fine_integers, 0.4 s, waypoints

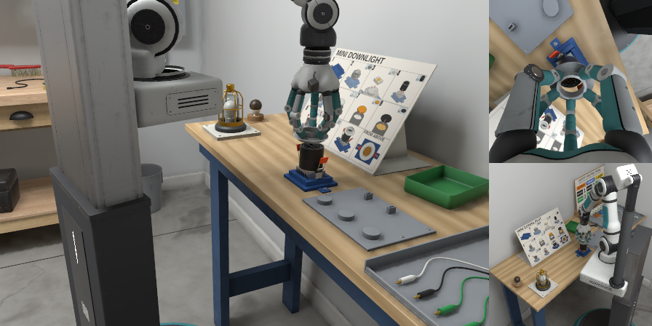R 343 -203 131, 0 0 -100, 21 98 0, 43, tips 0 -32 147, 33 -11 146, 18 24 146, -15 21 147, -25 -9 146. Base. Camera -349 -864 405, 56 75 -36, 80 -60 0
34342,-20331,13106,3363,31220,73,4251,0,-3179,14651,3295,-1081,14631,1812,2428,14571,-1471,2105,14650,-2515,-873,14608,0,0,0

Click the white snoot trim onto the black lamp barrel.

34210,-20733,12925,3371,31255,-68,2810,0,-2126,14207,1705,-639,14032,1090,1272,13988,-657,920,14046,-1118,-539,14003,6,6,3
